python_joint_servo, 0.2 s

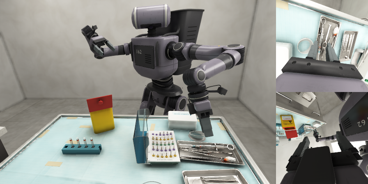R joints 81 38 -47 100 -54 89 -29, 373 -85 324, -26 74 -62, -96 -24 12, 94. L joints 47 92 -54 95 -110 85 142, 350 621 71, 0 34 -94, 70 67 25, 30. Torso joints 380. Camera 820 861 435, -53 -76 -37, -80 60 -7
right.servo_j([1.422, 0.663, -0.827, 1.739, -0.935, 1.561, -0.508])
right.gripper.move(0.094)
left.servo_j([0.813, 1.599, -0.938, 1.664, -1.916, 1.476, 2.477])
left.gripper.move(0.030)
torso.move(0.380)

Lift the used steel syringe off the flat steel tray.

left.servo_j([0.782, 1.592, -0.965, 1.647, -1.940, 1.419, 2.527])
